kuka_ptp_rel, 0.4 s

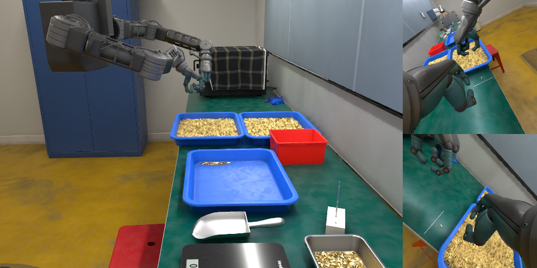R joints 67 -9 -88 85 30 -88 75, 440 214 141, 1 -7 -100, 96 28 -1, 7, tips 17 31 106, 18 63 108, 6 43 74, -10 40 66. L joints 85 78 -102 91 129 -68 -73, 451 393 152, -16 -5 -99, -25 97 -1, 5, tips 18 -33 106, 18 -62 108, 6 -44 74, -10 -40 66. Torso joints 331. Base. Camera 676 -1495 488, -12 95 -31, 99 11 -2

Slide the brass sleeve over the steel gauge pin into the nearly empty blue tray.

R: PTP_REL {A1 0.14, A2 0.07, A3 0.14, A4 0.18, A5 0.13, A6 -0.16, A7 -0.05}
R: GRIP(7.4)
L: PTP_REL {A1 0.08, A2 0.09, A3 0.11, A4 0.02, A5 -0.02, A6 -0.19, A7 0.07}
L: GRIP(4.9)
SET_torso({t1 -36.1})
